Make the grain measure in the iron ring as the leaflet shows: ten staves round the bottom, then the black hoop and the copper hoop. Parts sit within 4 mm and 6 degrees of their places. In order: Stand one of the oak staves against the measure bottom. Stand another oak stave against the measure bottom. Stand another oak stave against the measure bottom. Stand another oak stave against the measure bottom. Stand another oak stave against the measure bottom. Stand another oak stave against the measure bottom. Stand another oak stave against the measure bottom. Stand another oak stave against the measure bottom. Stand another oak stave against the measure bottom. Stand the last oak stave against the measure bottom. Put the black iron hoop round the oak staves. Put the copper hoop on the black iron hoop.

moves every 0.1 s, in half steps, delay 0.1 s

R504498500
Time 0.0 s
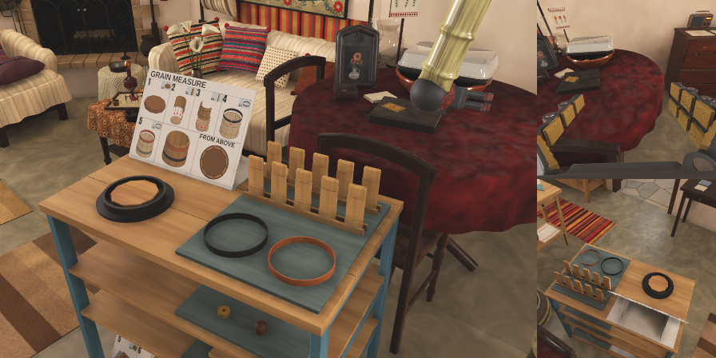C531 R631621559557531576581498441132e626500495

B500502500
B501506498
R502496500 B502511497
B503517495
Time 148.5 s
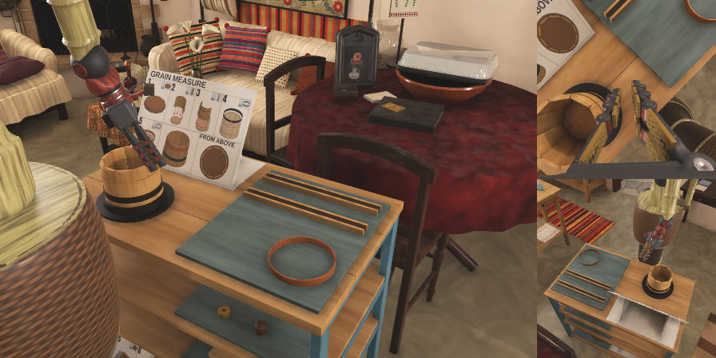C531 R433644512536593508528498404021e400481472

R608502461
R608502455
R608502453
R604502447
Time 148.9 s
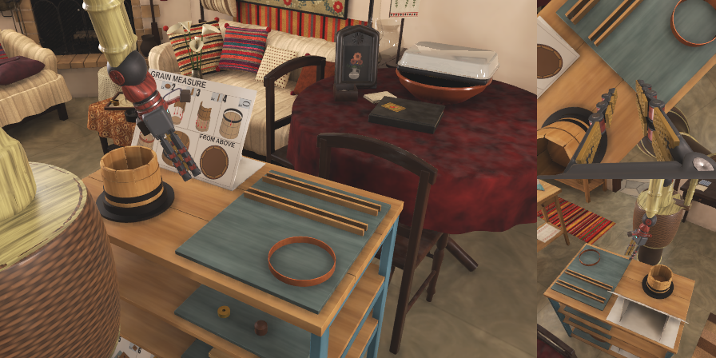C531 R454645505536593509528498404032e414482466

R604502445
R599502439
R597502436
R593502430
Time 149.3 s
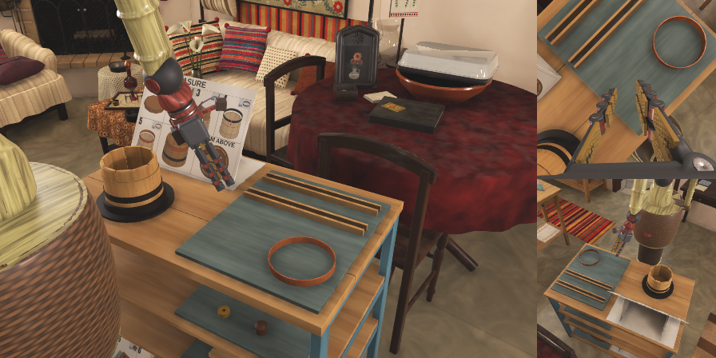C531 R475646495536593509528499404032e425484458

R591502426
R589502424e552512458
R582502420500500498500e552514458
R580504418
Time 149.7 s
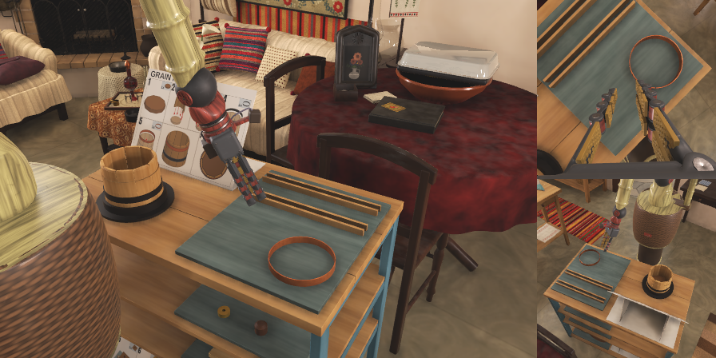C531 R493647480536593510528499404032e435487448

R578510416
R576516416
R572528419
R567544427500500498500
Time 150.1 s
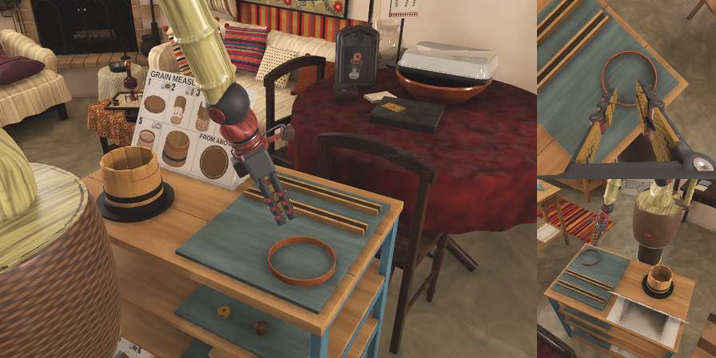C531 R510650464536593510529499404032e443491437

R561562435
R546574448
R527576467
R511564483
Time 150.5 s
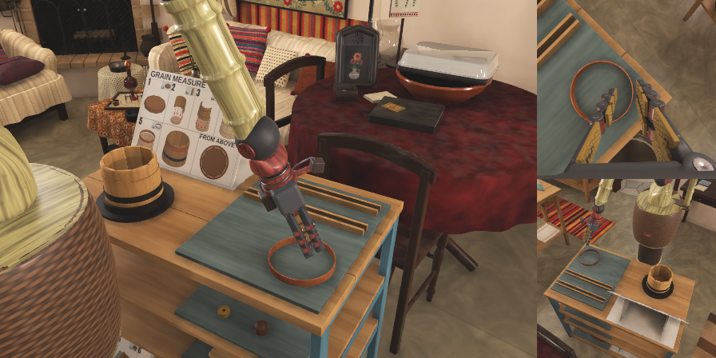C531 R523662451536593511529500404032e450505429

R502544496
R496524500
hold
hold
